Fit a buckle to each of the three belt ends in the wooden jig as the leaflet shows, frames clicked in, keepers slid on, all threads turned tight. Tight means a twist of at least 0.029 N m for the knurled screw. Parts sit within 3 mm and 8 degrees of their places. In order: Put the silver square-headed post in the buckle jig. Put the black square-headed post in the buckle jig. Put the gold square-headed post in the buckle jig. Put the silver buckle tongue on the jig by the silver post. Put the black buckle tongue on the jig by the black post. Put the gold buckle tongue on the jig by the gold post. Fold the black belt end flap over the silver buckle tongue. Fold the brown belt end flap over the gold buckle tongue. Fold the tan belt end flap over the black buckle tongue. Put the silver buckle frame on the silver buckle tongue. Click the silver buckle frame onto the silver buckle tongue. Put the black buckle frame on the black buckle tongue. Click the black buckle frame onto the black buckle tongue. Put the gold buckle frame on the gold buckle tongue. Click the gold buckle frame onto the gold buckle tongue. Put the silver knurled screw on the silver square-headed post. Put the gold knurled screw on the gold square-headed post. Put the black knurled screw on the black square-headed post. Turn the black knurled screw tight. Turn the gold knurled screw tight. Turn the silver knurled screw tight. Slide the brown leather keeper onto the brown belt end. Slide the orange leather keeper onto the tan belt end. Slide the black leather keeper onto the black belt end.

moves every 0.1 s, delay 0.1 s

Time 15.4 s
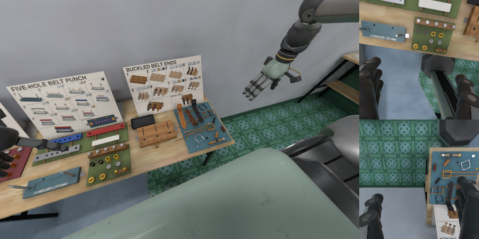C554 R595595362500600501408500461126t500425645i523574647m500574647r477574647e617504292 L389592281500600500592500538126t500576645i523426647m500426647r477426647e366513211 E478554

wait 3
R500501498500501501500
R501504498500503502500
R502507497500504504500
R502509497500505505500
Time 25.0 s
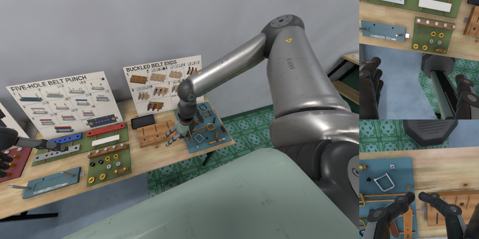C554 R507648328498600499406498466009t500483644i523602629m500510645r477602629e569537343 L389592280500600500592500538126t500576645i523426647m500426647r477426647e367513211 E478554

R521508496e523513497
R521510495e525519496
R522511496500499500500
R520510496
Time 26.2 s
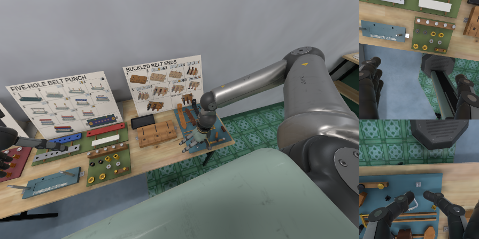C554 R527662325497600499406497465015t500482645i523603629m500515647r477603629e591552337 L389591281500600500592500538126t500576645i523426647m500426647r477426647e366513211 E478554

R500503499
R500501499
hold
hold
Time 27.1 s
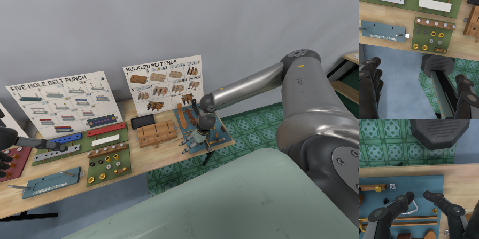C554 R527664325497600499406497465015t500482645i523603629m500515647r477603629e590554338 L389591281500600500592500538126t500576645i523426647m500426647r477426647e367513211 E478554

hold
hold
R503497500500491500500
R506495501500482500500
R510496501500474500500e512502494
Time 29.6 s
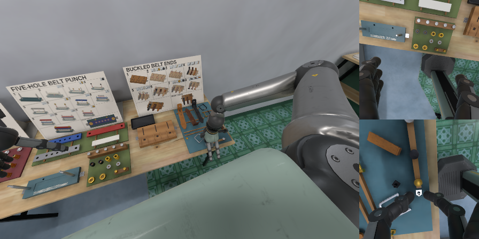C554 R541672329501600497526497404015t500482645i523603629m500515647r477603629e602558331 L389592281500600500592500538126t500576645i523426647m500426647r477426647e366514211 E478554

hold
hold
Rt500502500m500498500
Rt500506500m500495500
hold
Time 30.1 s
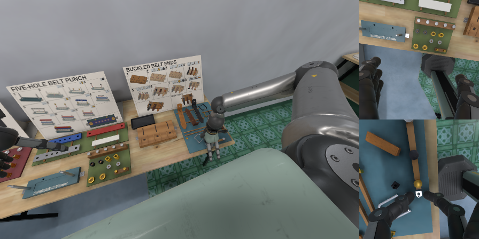C554 R541672329501600497526497404014t500483645i523603629m500514647r477603629e602558331 L389592281500600500592500538126t500576645i523426647m500426647r477426647e366514211 E478554

Rt500506500m500495500
Rt500506500m500495500
Rt500506500m500495500
Rt500501499m500498499
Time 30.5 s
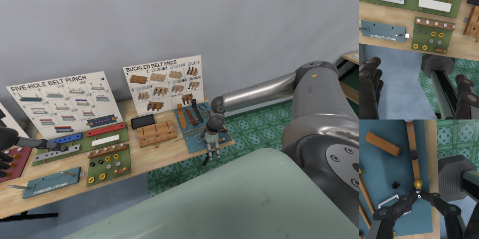C554 R541672329501600497526497404003t500489645i523603629m500510647r477603629e602558331 L389592281500600500592500538126t500576645i523426647m500426647r477426647e366514211 E478554

Rt500501499i500497502m500497498r500497502
R500499499i500496503r500496503
R500496499i500496504r500496504
R499491499
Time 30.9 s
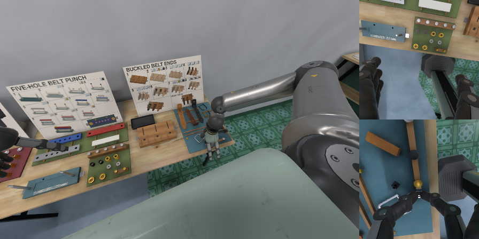C554 R541672329501600497526497404002t500489645i523600631m500509647r477600631e602558331 L389592281500600500592500538126t500576645i523426647m500426647r477426647e366514211 E478554

R495482500
R487476500501500499500
R471479501502499498500i500501499r500501499
R455487502502499498500
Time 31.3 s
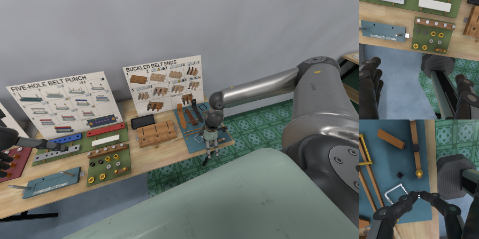C554 R537664330501600498526498404002t500489645i523598633m500509647r477598633e601556332 L389592281500600500592500538126t500576645i523426647m500426647r477426647e366514211 E478554

R447494502503500498500
R446498502503500497500i500499501r500499501
R446499502503499497500
R446499501503499498500
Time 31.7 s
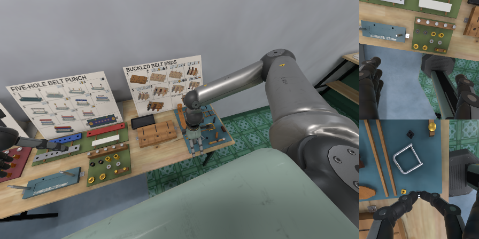C554 R515662331505600502527501404002t500489645i523599632m500509646r477599632e577556342 L389592280500600500592500538126t500576645i523426647m500426647r477426647e367513211 E478554

R447499501503499498500i500500499r500500499e437500507
R447499502503499498500e434493502
R446499503503499498500e433490497
R446500502503499498500e436496492
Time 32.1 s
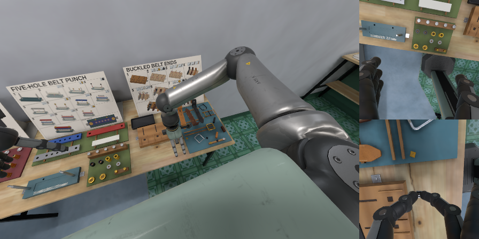C554 R491662332509599506529504404002t500489645i523596635m500509646r477596635e549555346 L389592280500600500592500538126t500576645i523426647m500426647r477426647e367514211 E478554

R447499502503499498500e442500487
R448498502503499499500e445500484
R448500501503500499500e442496478 Le501499502
R449500502504500498500e442498474
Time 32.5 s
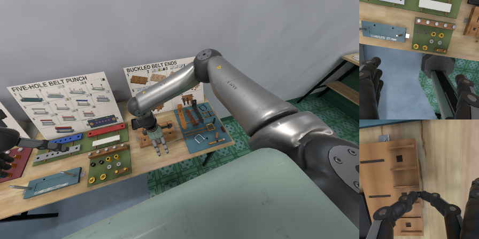C554 R468663333512599510530506405002t500489645i523595636m500509646r477595636e523554340 L389593280500600500592500538126t500576645i523426647m500426647r477426647e367513211 E478554

R452499502503499498500e449504472
R460502501502499499500e459508474
R472507501502499500500
R483509501502499500500
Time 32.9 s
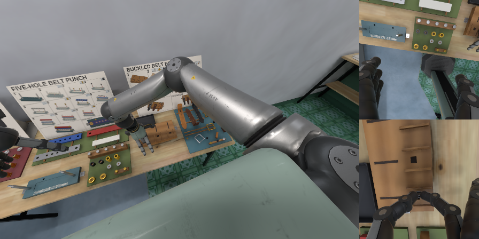C554 R448663334515598514531509405002t500489645i523595636m500509646r477595636e502555329 L389592281500600500592500538126t500576645i523426647m500426647r477426647e368513211 E478554

R493506500
hold
R501499500
hold
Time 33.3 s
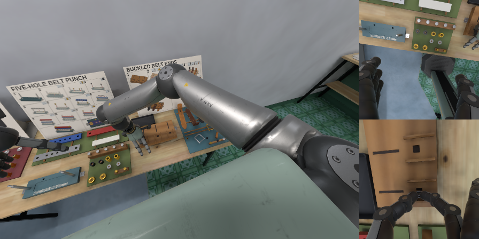C554 R445666334515598515531510406002t500489645i523595636m500509646r477595636e496557324 L389592281500600500592500538126t500576645i523426647m500426647r477426647e367513211 E478554

hold
R503501500502494498500
R504503501503488497500
R503503500502490498500
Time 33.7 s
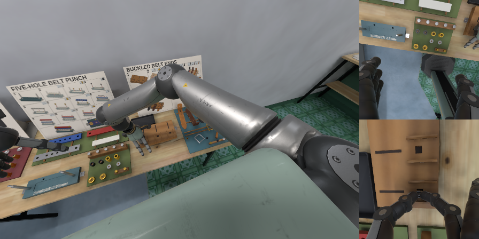C554 R445666334516597518537511408002t500489645i523595636m500509646r477595636e496557324 L389592280500600500592500538126t500576645i523426647m500426647r477426647e367513211 E478554

hold
R501501499
R501501499
R501500498
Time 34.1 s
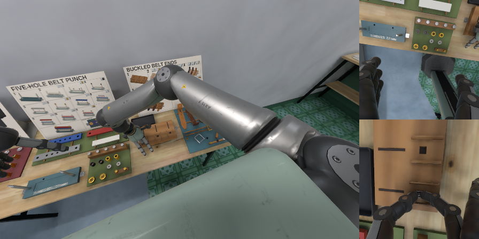C554 R445667334516597520543511410002t500489645i523595636m500509646r477595636e495557323 L389592281500600500592500538126t500576645i523426647m500426647r477426647e367513211 E478554

R501500498
R501500498
R501500498
hold
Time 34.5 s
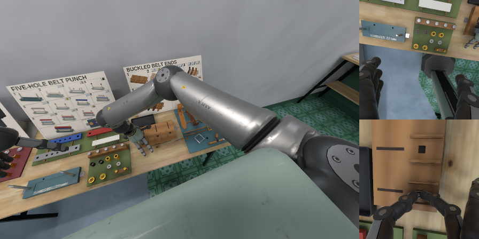C554 R445667334516597520543511410002t500489645i523595636m500509646r477595636e495558323 L389592281500600500592500538126t500576645i523426647m500426647r477426647e367513211 E478554

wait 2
Ri500502498m500499500r500502498
Rt500501500i500501500m500500501r500501500
Rt500499500m500501500
hold
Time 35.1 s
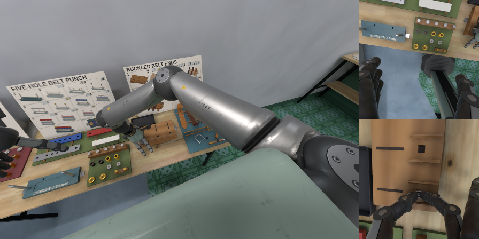C554 R445667334516597520543511410002t500489645i523594636m500509646r477594636e495558323 L389592281500600500592500538126t500576645i523426647m500426647r477426647e367513211 E478554

Rt500498500i500501500m500502500r500501500
Rt500498500m500502500
Rt500494499m500507500
Ri500503497m500509500r500503497
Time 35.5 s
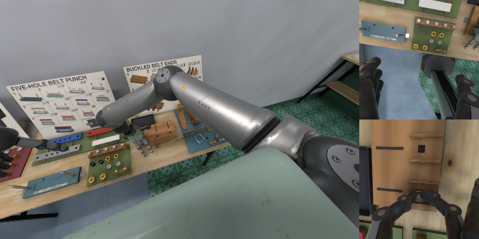C554 R445668334516597520543511410005t500487646i523595636m500509646r477595636e495558323 L389592281500600500592500538126t500576645i523426647m500426647r477426647e367513211 E478554

R501499500i500505495m500509501r500505495
Rt500498500i500507494m500508501r500507494
Ri500508493r500508493
Ri500506495m500505501r500506495
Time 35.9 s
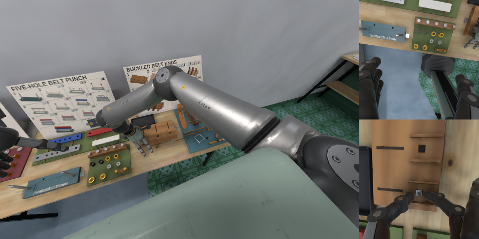C554 R445667334516597520543511410016t500482645i523596635m500516646r477596635e495558323 L389592281500600500592500538126t500576645i523426647m500426647r477426647e367513211 E478554

Ri500507494m500504502r500506494
Ri500504496r500504496
hold
R502500499498501501500m500503502r500502498
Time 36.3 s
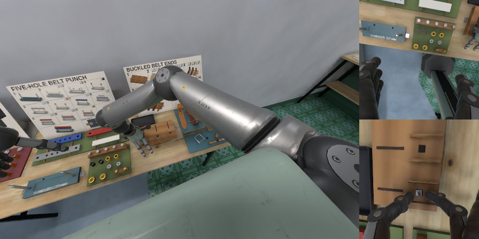C554 R445667334516597520543511410018t500482645i523602630m500517646r477599632e495558323 L389592281500600500592500538126t500576645i523426647m500426647r477426647e367513211 E478554

R503500500495503504500
R503500500493504506500m500503502r500502498
R503500500493504506500
R503500500493504506500
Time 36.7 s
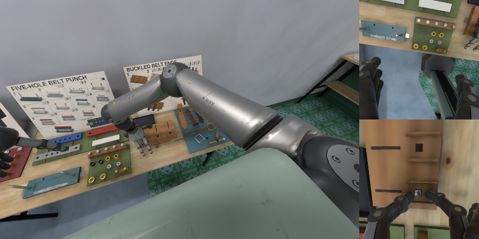C554 R445667334511599512538507408017t500482645i523602629m500517647r477597634e499557326 L389592281500600500592500538126t500576645i523426647m500426647r477426647e367513211 E478554

R503500500493505506500m500502501r500502498
R503500500492505506500
R503500500492504505500
R503500499495503504500r500504497
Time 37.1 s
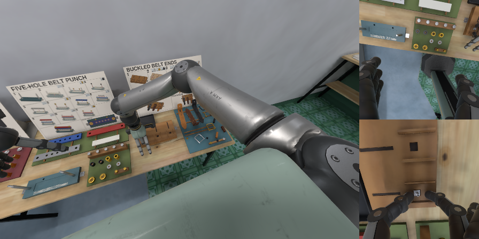C554 R445667334503600500531499405018t500482645i523602629m500518647r477595635e507558332 L389592280500600500592500538126t500576645i523426647m500426647r477426647e367513211 E478554

Rm500500501
R502500498t500501500m500498499
Rm500497499r500504496
R501500498r500504496
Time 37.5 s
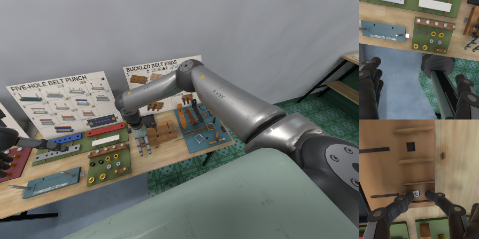C554 R446667334500600497530497405018t500482645i523602629m500517648r477599633e510559334 L389592280500600500592500538126t500576645i523426647m500426647r477426647e367513211 E478554

R502500498499500500500
R502499499
R501497501
R501495502
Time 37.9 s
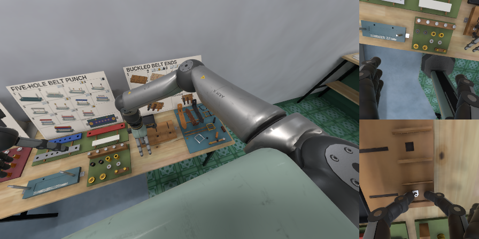C554 R446667333501600496530496405016t500483645i523602629m500516647r477598633e510559334 L389592280500600500592500538126t500576645i523426647m500426647r477426647e367513211 E478554

R501493502
R501493501
hold
hold
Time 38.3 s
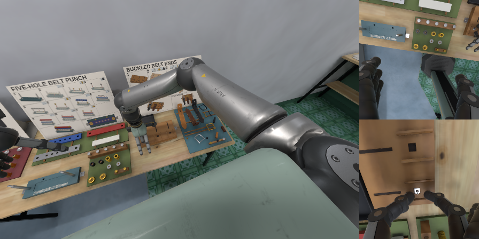C554 R446665334501600496530496405015t500483645i523602629m500516647r477598633e510558334 L389592280500600500592500538126t500576645i523426647m500426647r477426647e367513211 E478554

hold
hold
hold
R502499499
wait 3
R501495500
R503491500
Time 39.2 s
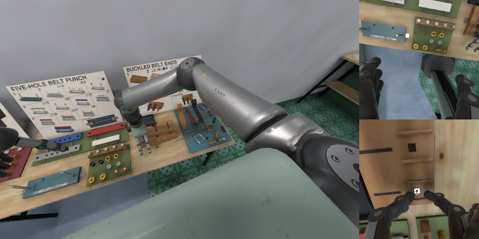C554 R446665334501600496530496405015t500483645i523602629m500516647r477598633e510558334 L389592280500600500592500538126t500576645i523426647m500426647r477426647e367513211 E478554

R514490500500503500500
R528492501501506500500
R542495502501509500500
R551498502500511500500e545496517
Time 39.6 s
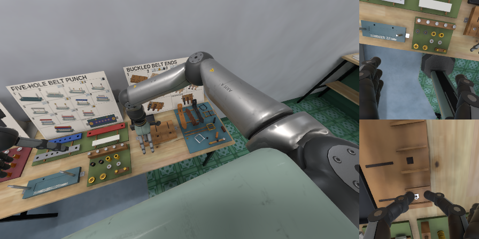C554 R454661335500600497524497403015t500483645i523602629m500516647r477598633e517555338 L389592280500600500592500538126t500576645i523426647m500426647r477426647e367513211 E478554

R554499503499512500500
R554499503500512500500
R554499502500512500500
R553500502500511499500
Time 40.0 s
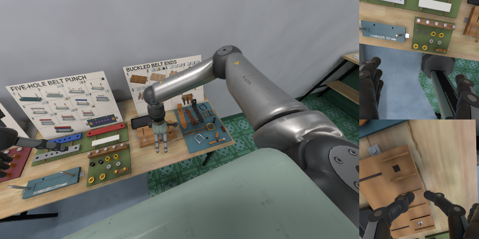C554 R476661336499600497506497400015t500483645i523602629m500516647r477598633e538554344 L389592280500600500592500538126t500576645i523426647m500426647r477426647e367513211 E478554

R555500503500512499500e549498502
R554499503500512500500e550496499
R554499502500512500500e552497495
R555500502500512500500e552500492
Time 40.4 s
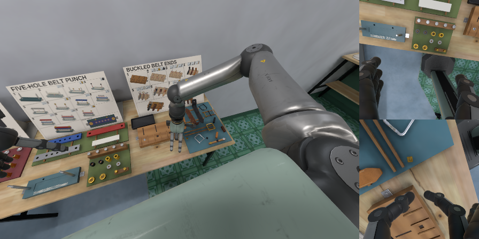C554 R499661338499600498488498401015t500483645i523602629m500516647r477598633e560553345 L389592280500600500592500538126t500576645i523426647m500426647r477426647e367513210 E478554

R554500502500512500500e551500489
R554499503500512500500e552499484
R554500503500512500500e550499480
R553501502499512499500
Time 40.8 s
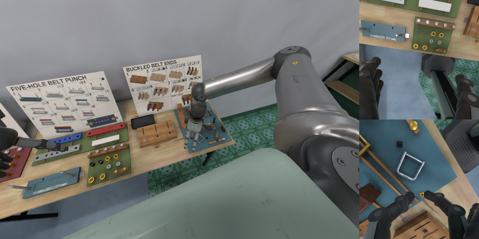C554 R523661339499600498470498405015t500483645i523602629m500516647r477598633e584552340 L389592280500600500592500538126t500576645i523426647m500426647r477426647e367513211 E478554

R547503502500510499500
R540506502500509500500
R526511501500506500500
R515515500500503499500
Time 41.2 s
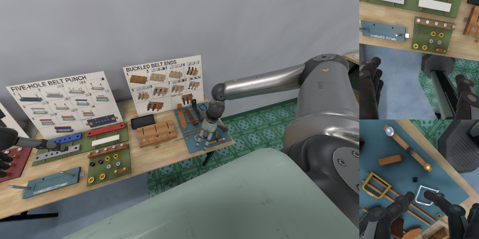C554 R541663341498600498456497410015t500483645i523602629m500516647r477598633e603553330 L389592281500600500592500538126t500576645i523426647m500426647r477426647e366513211 E478554

R505510499
R501503499
hold
hold
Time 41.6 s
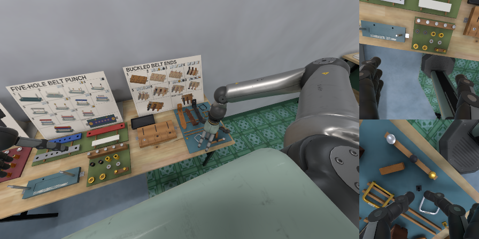C554 R544667341499600498455498411015t500483645i523602629m500516647r477598633e605555329 L389592281500600500592500538126t500576645i523426647m500426647r477426647e367513211 E478554

hold
hold
hold
R499499500
hold
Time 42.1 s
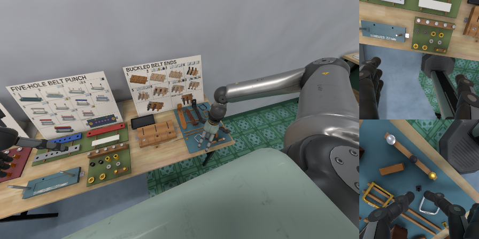C554 R544667341499600498455498411015t500483645i523602629m500516647r477598633e605555329 L389592281500600500592500538126t500576645i523426647m500426647r477426647e366513211 E478554

hold
hold
R501506499500501501500
R501511499500502501500
R501512499
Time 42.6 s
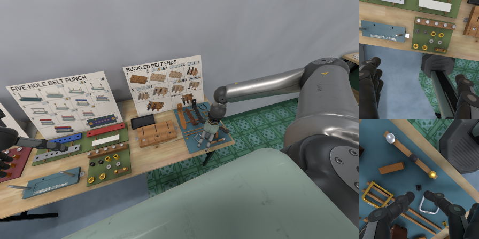C554 R543668341499600498454497411015t500483645i523602629m500516647r477598633e605556329 L389592281500600500592500538126t500576645i523426647m500426647r477426647e366513211 E478554

R500510499
hold
R500501499
hold
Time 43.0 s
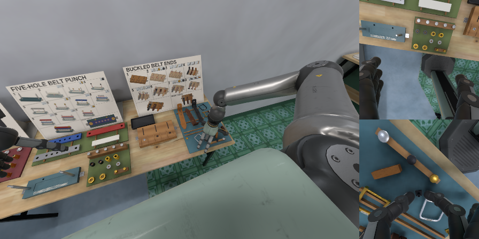C554 R543672341498600498453497412015t500483645i523602629m500516647r477598633e604558329 L389592281500600500592500538126t500576645i523426647m500426647r477426647e366513211 E478554

hold
Rt500501500m500497500
Rt500505500m500494500
hold
Rm500494500
Rt500505500m500494499
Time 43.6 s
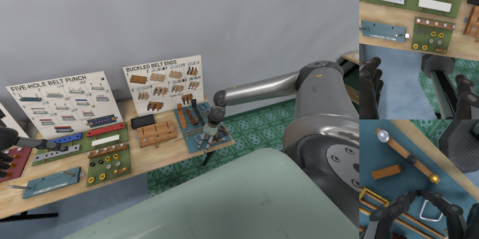C554 R543672341498600498453497412009t500486645i523602629m500512647r477598633e604558329 L389592281500600500592500538126t500576645i523426647m500426647r477426647e366513211 E478554

Rt500505500m500494499
Rt500501500m500498499
Rt500501499i500498502m500497498r500503497
R501499499r500502498
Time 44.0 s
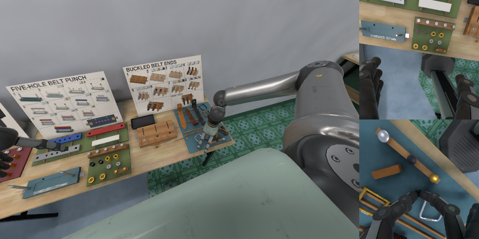C554 R543672341498600498453497412003t500488645i523602629m500509647r477598633e604558329 L389592281500600500592500538126t500576645i523426647m500426647r477426647e366513211 E478554

R501496499i500497503m500497499
R500491499i500496503r500502498
R496482500500499500500e498490502
R490476501501497499500
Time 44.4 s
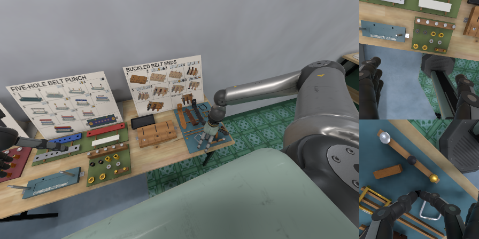C554 R544671341498600498453497412003t500488645i523600632m500508647r477597634e604557329 L389592281500600500592500538126t500576645i523426647m500426647r477426647e366513211 E478554

R476479502502491498500
R462487503503486497500
R456494504503484496500
R455497504503483496500e445497526
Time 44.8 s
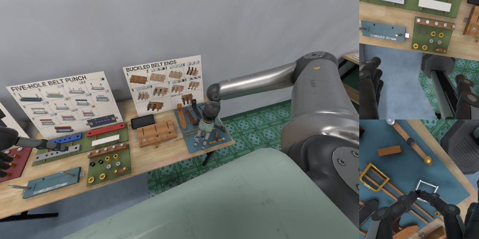C554 R534663342501600501465501406003t500488645i523597633m500508647r477596635e595553335 L389592281500600500592500538126t500576645i523426647m500426647r477426647e366513211 E478554

R455499503503483496500e443497522
R456499503503483496500e442499517
R456499503503483496500e442500513
R456499504503483496500e443500508
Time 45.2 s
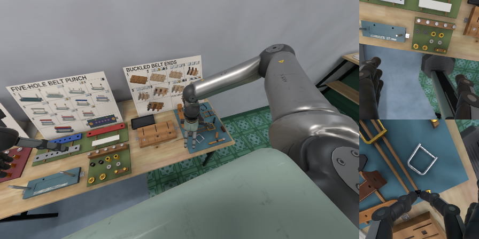C554 R514662343507600506490506401003t500488645i523597633m500508647r477596635e572552344 L389592280500600500592500538126t500576645i523426647m500426647r477426647e367513211 E478554

R456499504502483496500e444500504
R458500504502484495500e446501500
R461501504502486495500e449502498
R467503503502488496500e457502496
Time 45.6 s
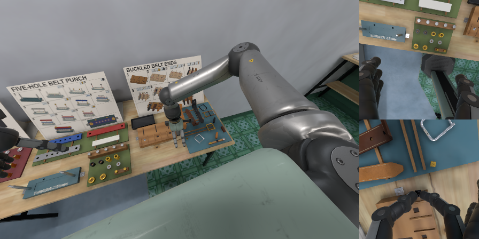C554 R495662346512599511516509402003t500488645i523597633m500508647r477596635e548552346 L389592280500600500592500538126t500576645i523426647m500426647r477426647e367513211 E478554

R477506502501491498500
R487509501501494499500
R495506500
R499502499500499500500
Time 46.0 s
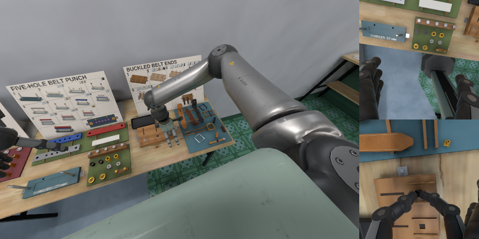C554 R484665347514598515530510405003t500488645i523597633m500508647r477596635e534553344 L389592280500600500592500538126t500576645i523426647m500426647r477426647e367513211 E478554

hold
hold
hold
hold
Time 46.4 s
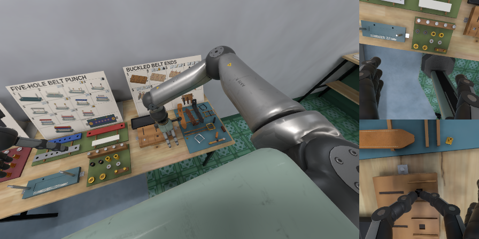C554 R484665347514598515531510405003t500488645i523597633m500508647r477596635e533554343 L389592280500600500592500538126t500576645i523426647m500426647r477426647e367513211 E478554

R502499500
hold
hold
hold
R502501500498500499500
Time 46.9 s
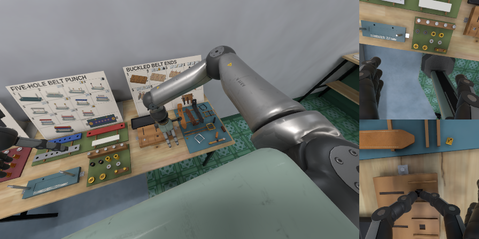C554 R484665347514598515531510405003t500488645i523597633m500508647r477596635e533554343 L389592280500600500592500538126t500576645i523426647m500426647r477426647e367513211 E478554

R501502500497500499500
R501502499498500499500
R501502499
R501501499
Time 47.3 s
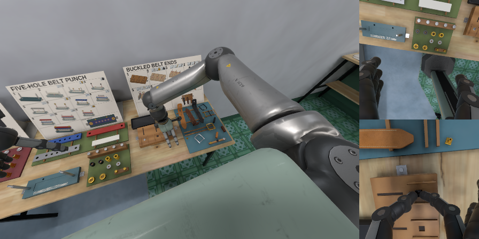C554 R484666347516598512531506405003t500488645i523597633m500508647r477596635e532555343 L389592280500600500592500538126t500576645i523426647m500426647r477426647e367513211 E478554

R501501499
R500500498
R500500498
R500500498
